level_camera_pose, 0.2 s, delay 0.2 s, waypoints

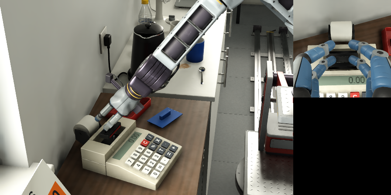R -134 811 1237, -57 77 28, 44 -1 90, 25, tips 18 -21 147, 18 20 147, -18 21 147, -18 -21 146. Camera 943, -1 51 86, 100 2 0
R467703559443577528544499590025t500500500i500500500m500500500r500500500

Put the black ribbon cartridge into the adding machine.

R466703559442577528544500590025m500496499r500504499
